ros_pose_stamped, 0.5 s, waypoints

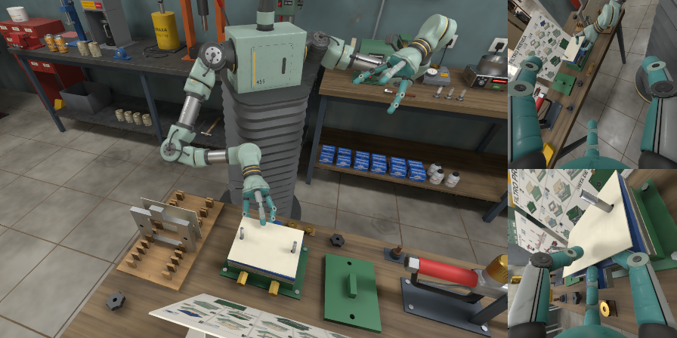R 581 -201 103, 90 -10 -42, -41 11 -91, 27, tips 0 -23 146, 17 7 145, -20 11 147. L 434 220 403, 14 -78 -61, -98 -18 0, 142, tips 0 82 147, 71 -41 147, -71 -41 147. Base. Camera 1038 -381 747, -72 24 -66, 32 95 0
right_pose: {position: {x: 0.5814, y: -0.2014, z: 0.1026}, orientation: {x: -0.543, y: 0.644, z: -0.390, w: 0.372}}
right_gripper: {position: 0.0269}
right_thumb: {thumb_x: 0.0000, thumb_y: -0.0231, thumb_z: 0.1464}
right_index: {index_x: 0.0171, index_y: 0.0072, index_z: 0.1451}
right_middle: {middle_x: -0.0196, middle_y: 0.0115, middle_z: 0.1465}
left_pose: {position: {x: 0.4341, y: 0.2198, z: 0.4030}, orientation: {x: 0.689, y: -0.575, z: 0.339, w: 0.284}}
left_gripper: {position: 0.1421}
left_thumb: {thumb_x: 0.0000, thumb_y: 0.0820, thumb_z: 0.1466}
left_index: {index_x: 0.0711, index_y: -0.0410, index_z: 0.1465}
left_middle: {middle_x: -0.0711, middle_y: -0.0410, middle_z: 0.1465}
base: {forward: 0.0000, left: 0.0000, turn_left: 0.000}

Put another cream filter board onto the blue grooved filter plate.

right_pose: {position: {x: 0.5557, y: -0.1837, z: 0.1008}, orientation: {x: -0.544, y: 0.645, z: -0.388, w: 0.372}}
right_gripper: {position: 0.0656}
right_thumb: {thumb_x: 0.0000, thumb_y: -0.0357, thumb_z: 0.1467}
right_index: {index_x: 0.0424, index_y: 0.0241, index_z: 0.1461}
right_middle: {middle_x: -0.0339, middle_y: 0.0192, middle_z: 0.1464}
left_pose: {position: {x: 0.4341, y: 0.2199, z: 0.4030}, orientation: {x: 0.689, y: -0.574, z: 0.339, w: 0.284}}
base: {forward: 0.0001, left: 0.0002, turn_left: 0.000}
